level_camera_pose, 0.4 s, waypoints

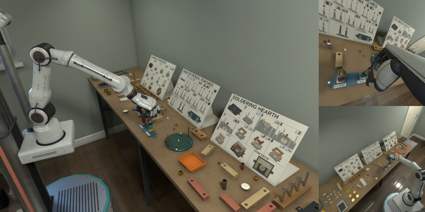R -105 707 1159, 1 100 9, 100 0 -6, 7, tips 24 46 156, 25 83 157, 9 64 89, -14 61 79, -32 59 72. Base. Camera 827, -3 48 88, 100 7 0
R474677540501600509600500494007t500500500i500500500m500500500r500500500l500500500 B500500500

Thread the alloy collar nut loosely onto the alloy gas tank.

R473677540503600508595500468000t501509496i501492497m500499500r499500500l501500500
